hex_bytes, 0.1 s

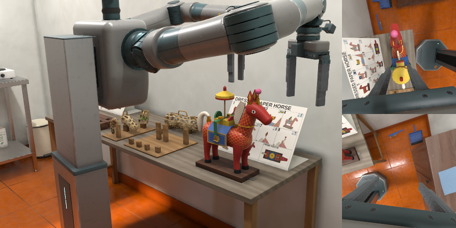R 387 255 1086, 0 100 0, 31 0 -95, 128. L 264 276 1561, 1 100 1, -74 1 -68, 52. Base. Camera 1427, -1 26 97, 100 4 0

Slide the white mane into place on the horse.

8008008008008008000006DF7F87E57F87F880187E800800800
